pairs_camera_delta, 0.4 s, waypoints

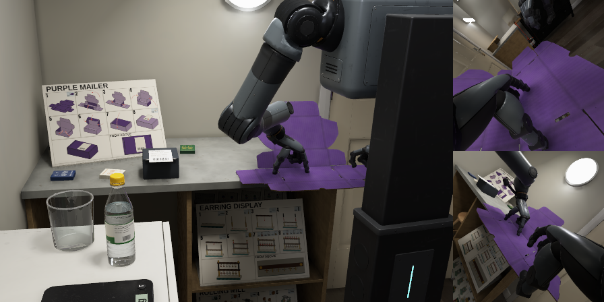R 440 69 1514, -30 75 59, -59 -63 50, 34, tips 17 12 111, 27 80 113, 6 44 75, -13 40 67. L 227 64 1644, -3 90 43, -97 8 -23, 70, tips 19 13 121, 29 -102 125, 6 -44 75, -13 -40 67. Base. Camera 1457, 2 -95 -33

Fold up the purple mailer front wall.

R: position x=-70 y=+39 z=+11 rotation rx=+4.5 ry=-0.8 rz=+4.3 grip=+1 thumb thumb_x=+0 thumb_y=+0 thumb_z=+1 middle middle_x=+0 middle_y=+0 middle_z=+0 ring ring_x=+0 ring_y=+0 ring_z=+0 | L: position x=-4 y=+13 z=+5 rotation rx=-15.8 ry=-0.4 rz=-2.9 grip=-15 thumb thumb_x=+5 thumb_y=-4 thumb_z=+1 index index_x=-2 index_y=+12 index_z=+3 middle middle_x=+0 middle_y=+0 middle_z=+0 ring ring_x=+0 ring_y=+0 ring_z=+0 | base forward=+0 left=+0 turn_left=+0.0
